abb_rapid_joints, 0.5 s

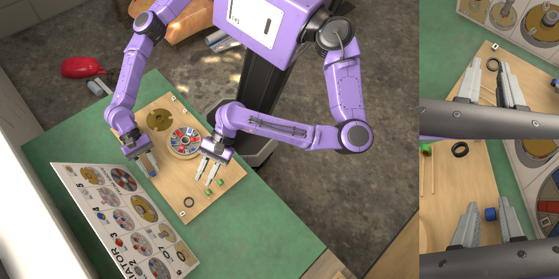R joints 62 11 108 47 95 57 -83, 652 42 822, 17 78 -61, 98 -21 0, 28. L joints 57 52 108 118 -10 97 51, 576 209 910, 74 19 -64, 24 -97 0, 25. Torso joints 734. Base. Camera 791 377 1714, -36 -27 -89, -67 74 5
T_ROB_R: MoveAbsJ [62.1,11.4,108.3,46.6,95.0,56.6,-82.6], vmax, fine, tool0;
T_ROB_R: g_MoveTo 27.8;
T_ROB_L: MoveAbsJ [56.6,51.6,108.2,118.0,-10.4,97.3,50.6], vmax, fine, tool0;
T_ROB_L: g_MoveTo 24.7;
Set_torso [734.1];
Set_base [0.0,0.0,0.0];

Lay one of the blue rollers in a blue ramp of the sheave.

T_ROB_R: MoveAbsJ [62.9,12.8,108.0,49.2,94.5,56.8,-80.5], vmax, fine, tool0;
T_ROB_R: g_MoveTo 12.6;
Set_base [0.1,0.0,0.0];
